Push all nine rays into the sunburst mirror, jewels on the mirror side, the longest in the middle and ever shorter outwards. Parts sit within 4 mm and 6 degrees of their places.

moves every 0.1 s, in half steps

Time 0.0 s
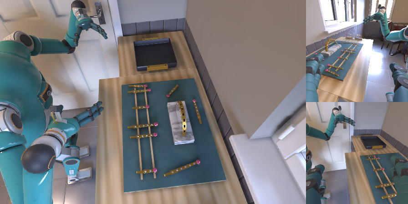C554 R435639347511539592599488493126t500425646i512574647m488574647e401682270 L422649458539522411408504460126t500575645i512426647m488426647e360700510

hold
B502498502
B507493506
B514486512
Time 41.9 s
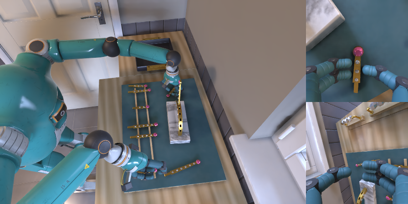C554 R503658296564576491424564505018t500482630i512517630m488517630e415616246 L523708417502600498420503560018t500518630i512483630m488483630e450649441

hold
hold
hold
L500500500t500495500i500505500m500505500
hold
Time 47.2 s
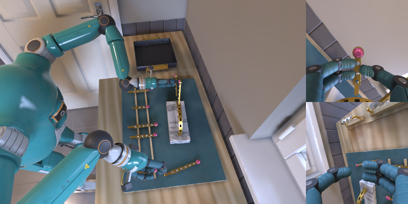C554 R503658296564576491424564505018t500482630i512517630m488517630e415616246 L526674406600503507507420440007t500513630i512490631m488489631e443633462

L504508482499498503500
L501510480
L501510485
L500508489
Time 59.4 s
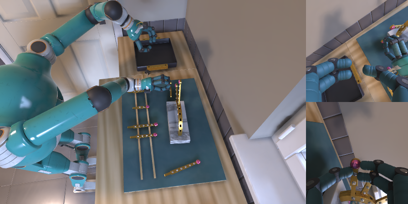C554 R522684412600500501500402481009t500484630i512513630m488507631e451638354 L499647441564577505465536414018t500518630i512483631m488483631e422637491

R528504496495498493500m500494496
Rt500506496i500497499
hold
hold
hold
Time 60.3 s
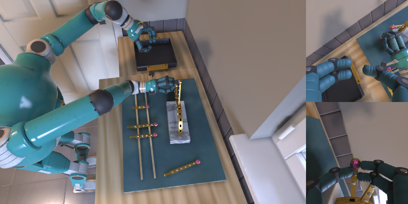C554 R526684410600499502499401483009t500484630i512513630m488507631e452639352 L499647441564577505465536414018t500518630i512483631m488483631e422636491

R504506482501498502500
R503506484
R502506487e509506484
R500504487e510510481
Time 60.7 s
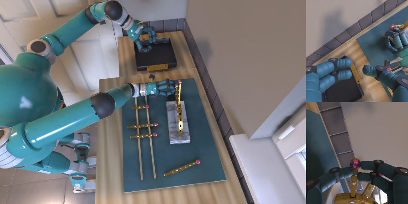C554 R527686406600499503500401483009t500484630i512513630m488507631e454639348 L499647441564577505465536414018t500518630i512483631m488483631e422637491

R500504489e507506485
Re504504492
R499502498
hold
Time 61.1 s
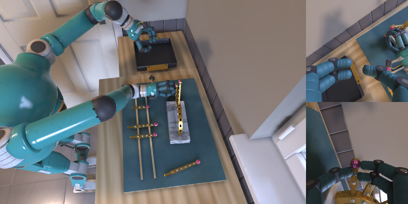C554 R527686405600499503500402483009t500484630i512513630m488507631e455640346 L499647441564577505465536414018t500518630i512483631m488483631e422636491

hold
R500502494
R502504487
R501506480
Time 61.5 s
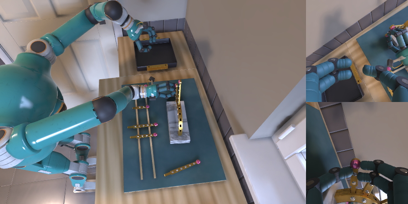C554 R527686403600499503500401483009t500484630i512513630m488507631e456640345 L499647441564577505465536414018t500518630i512483631m488483631e422636491

R501506480
R501506485
R500504489t500505497i500498499m500496497
Rt500502499i500499500m500498499
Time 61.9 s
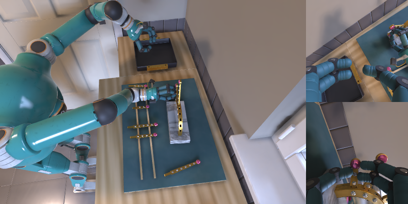C554 R527687400600499503500402483009t500484630i512513630m488507630e457640343 L499647441564577505465536414018t500518630i512483631m488483631e422636491

Rt500499500i500501500m500501500
Rt500497500i500502500m500502500
Rt500496500i500504500m500504500
Rt500495500i500504500m500505500
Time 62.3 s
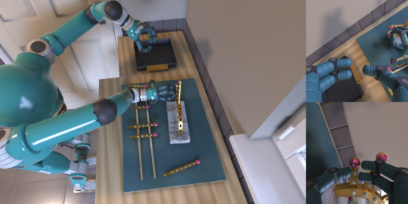C554 R527687400600499503500402483015t500481630i512516631m488510631e457640342 L499647441564577505465536414018t500518630i512483631m488483631e422636491

Rt500498500i500502500m500507500
Rt500501500m500506500
hold
hold
hold
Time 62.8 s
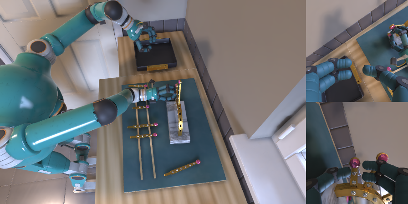C554 R527687400600499503500401483018t500481630i512517631m488516630e457640342 L499647441564577505465536414018t500518630i512483631m488483631e422636491

R487500500m500501500
R473498497501500502500
R458492490508502510500e502472487
R444486482516502520500e505460473
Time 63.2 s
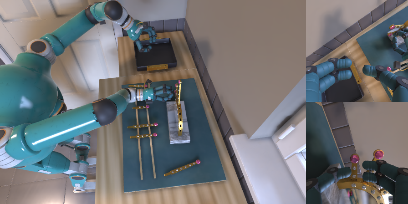C554 R523687399600501503501402482018t500481630i512517631m488517630e457637341 L499647441564577505465536414018t500518630i512483631m488483631e422636491

R445486471524504532500e509454450
R452486460530506540500t500501499e512458432
R458486456532510542500e509460424
R463486456532512542500
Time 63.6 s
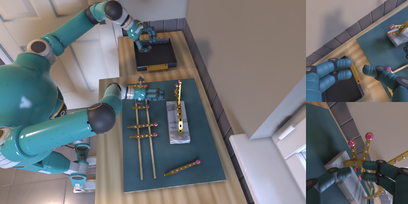C554 R510684391596529502527412460018t500482629i512517631m488517630e459627327 L499646441564577505465536414018t500518630i512483631m488483631e422637491

R467492455531514544500
R470492453531518544500
R474494452528520543500
R476494451526522542500e493486434
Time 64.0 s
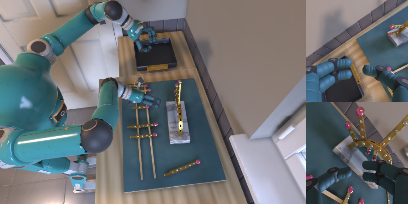C554 R503683381581558501546437437018t500482629i512517631m488517630e459624310 L499647441564577505465536414018t500518630i512483631m488483631e422637491

R479496452524524542500e491488440 Le498494501
R479496452522526543500e490494444
R480500450520530544500e491502446 Le504508499
R483496453519530542500e489498451
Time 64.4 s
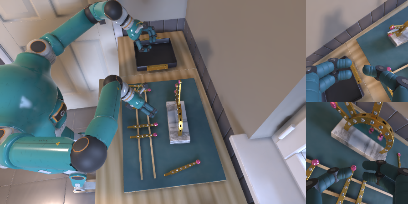C554 R498682370558581499547465419018t500482629i512517631m488517630e457622297 L499646441564576505465536414018t500518630i512483631m488483631e422636491

R483506453516532543500
R484502455513532542500
R483510453511534541500
R486514456509534542500
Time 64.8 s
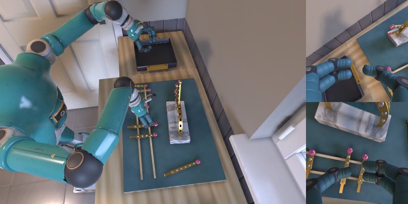C554 R493684359529596498532488406018t500482629i512517631m488517630e455624289 L499647441564577505465536414018t500518630i512483631m488483631e422636491

R489518464505532538500
R491522469501528533500
R493526479501522525500
R495528487499514515500
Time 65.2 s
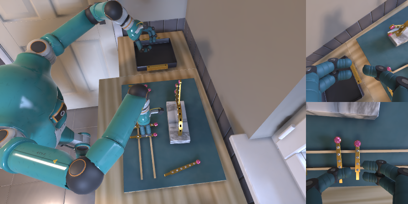C554 R490689353504600498513497401018t500482629i512517631m488517630e456628287 L499647441564577505465536414018t500518630i512483631m488483631e422636491

R500518494498506507500
hold
R500500500500500500500
hold
R500504500
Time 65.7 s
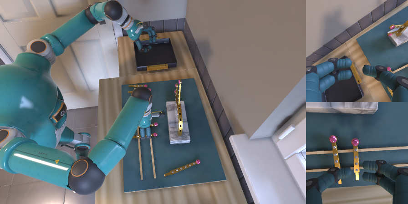C554 R490691352500600497511497401018t500482629i512517631m488517630e456630287 L499647441564577505465536414018t500518630i512483631m488483631e422636491

R500516500
R500532500
R503544501500502500500e503512501
R503548501
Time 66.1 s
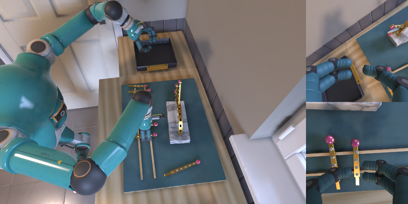C554 R490698352500600497510497401018t500482629i512517631m488517630e457632287 L499647441564577505465536414018t500518630i512483631m488483631e422636491

R501540502
R499530503
R501520502
R502514499
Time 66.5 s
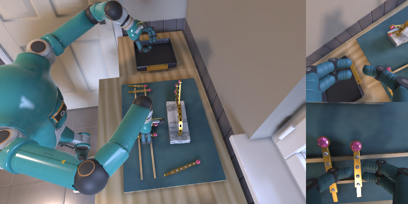C554 R490705352500600497510497401018t500482629i512517631m488517630e458635288 L499647441564577505465536414018t500518630i512483631m488483631e422636491

R499508498
hold
R500500500
Rt500504500i500496500m500496500
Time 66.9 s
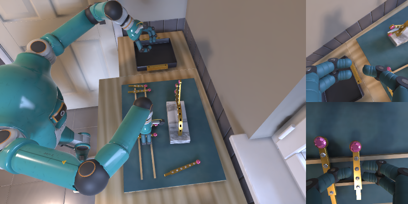C554 R490706352500600497510497401017t500482629i512517631m488517630e458636287 L499647441564577505465536414018t500518630i512483631m488483631e422636491

Rt500505500i500495500m500495500
Ri500495500m500495500
Rt500503500i500495500m500495500
Rt500498500i500495500m500499500
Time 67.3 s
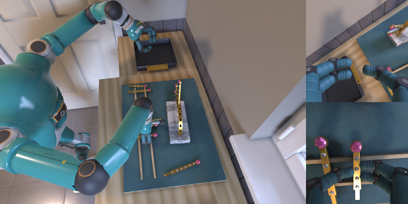C554 R490706352500600497510497401009t500486629i512512631m488512631e458636288 L499647441564577505465536414018t500518630i512483631m488483631e422636491

Rt500500499i500499499m500499499
Rt500502498i500499498m500498498
Rt500503498
R500500500t500503499i500499500m500498500
